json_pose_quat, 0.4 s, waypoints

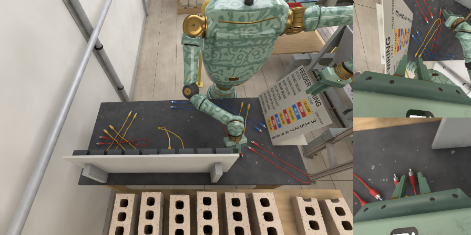R 570 -28 15, 50 8 -86, 17 -99 0, 29. L 373 287 311, -1 -34 -94, -5 -94 34, 26. Base. Camera 873 -283 969, -51 -6 -86, -1 100 -7
{"right": {"position": [0.570, -0.028, 0.015], "rotation": [0.022, -0.962, -0.082, -0.261], "gripper": 0.029}, "left": {"position": [0.373, 0.287, 0.311], "rotation": [0.171, 0.985, -0.024, -0.002], "gripper": 0.026}, "base": [0.000, 0.000, 0.000]}

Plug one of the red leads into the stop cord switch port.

{"right": {"position": [0.569, -0.028, 0.012], "rotation": [0.024, -0.962, -0.081, -0.260]}, "left": {"position": [0.373, 0.287, 0.312]}}
